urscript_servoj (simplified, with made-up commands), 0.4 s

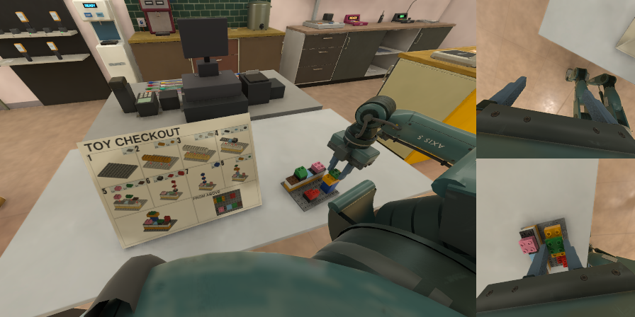R joints 115 114 -115 124 -99 94 -75, 253 -479 104, 0 0 -100, -100 5 0, 31. L joints 107 99 -81 131 105 -111 34, 261 400 247, 0 0 -100, 0 -100 0, 110. Torso joints 351. Base. Head -29 45. Camera 101 -39 502, 62 -34 -70, -48 -88 0
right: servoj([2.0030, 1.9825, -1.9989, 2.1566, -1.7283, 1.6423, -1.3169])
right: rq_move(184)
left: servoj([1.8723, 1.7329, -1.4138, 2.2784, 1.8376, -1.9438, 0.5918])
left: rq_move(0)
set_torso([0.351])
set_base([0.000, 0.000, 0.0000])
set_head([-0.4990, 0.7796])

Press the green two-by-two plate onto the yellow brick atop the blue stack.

right: servoj([2.0017, 1.9860, -1.9946, 2.1656, -1.7270, 1.6463, -1.3117])
right: rq_move(255)
set_base([0.000, 0.000, 0.0002])
set_head([-0.4971, 0.7794])
